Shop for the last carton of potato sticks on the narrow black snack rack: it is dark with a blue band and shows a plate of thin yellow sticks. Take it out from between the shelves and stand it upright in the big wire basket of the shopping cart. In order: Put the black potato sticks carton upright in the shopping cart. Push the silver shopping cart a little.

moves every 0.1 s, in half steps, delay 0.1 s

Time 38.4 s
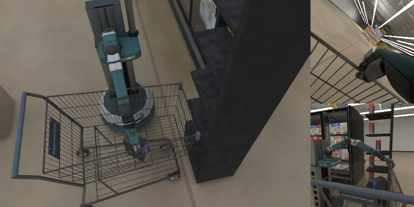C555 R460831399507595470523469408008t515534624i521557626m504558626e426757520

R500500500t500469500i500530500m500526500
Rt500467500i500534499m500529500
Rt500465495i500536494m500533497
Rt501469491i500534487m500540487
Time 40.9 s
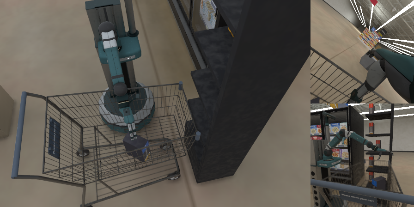C555 R455801419509593464522463410096t515464606i522629607m504631608e421727541

R488458541498500499500
R491472527498500499500
R495482518
R499490511
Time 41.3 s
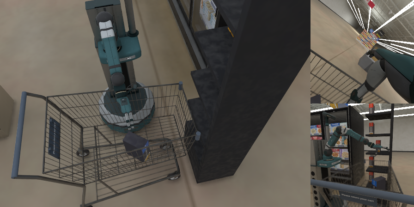C555 R453794426509592462521461410096t515464606i522629607m504631608e419721549

hold
R500500500
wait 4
R501500498
hold
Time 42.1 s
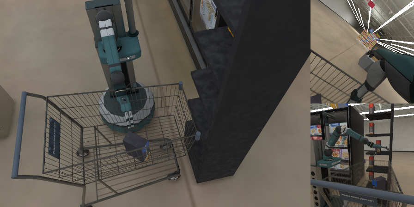C555 R453793426509592462521461410096t515464606i522629607m504631608e419721549

hold
R500500500
hold
hold
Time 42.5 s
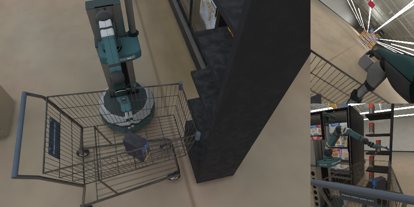C555 R453793426509592462521461410096t515464606i522629607m504631608e419721549

hold
hold
hold
hold
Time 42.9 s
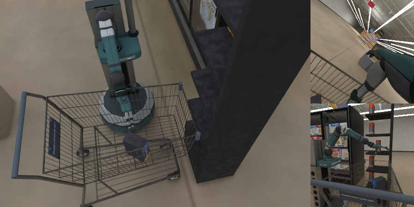C555 R453793426509592462521461410096t515464606i522629607m504631608e419721549

done
